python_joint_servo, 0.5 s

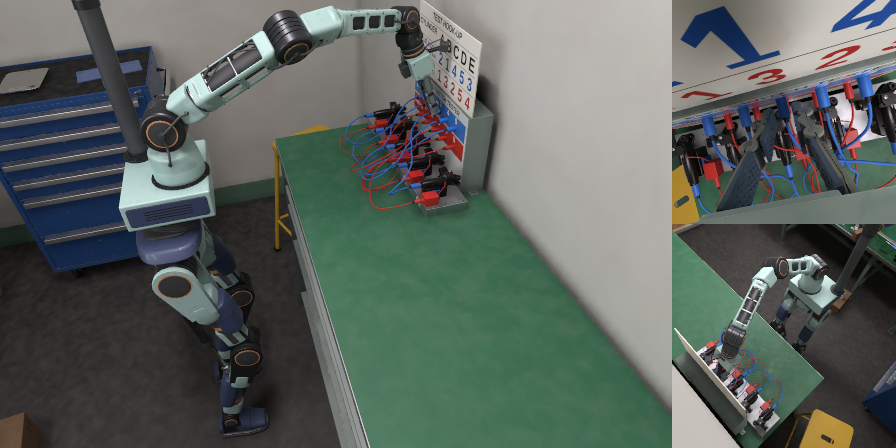R joints 8 58 41 53 -45 60 29, 772 111 1071, 35 0 -94, 0 -100 0, 24. Torso joints 428. Base. Camera 203 -1167 1772, 15 75 -64, 97 -24 -6
arm.servo_j([0.133, 1.009, 0.722, 0.931, -0.777, 1.055, 0.499])
arm.gripper.move(0.024)
torso.move(0.428)
base.move(0.000, 0.000, 0.000)

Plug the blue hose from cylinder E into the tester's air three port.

arm.servo_j([0.309, 0.666, 0.789, 1.463, -0.717, 0.923, 0.666])
arm.gripper.move(0.037)
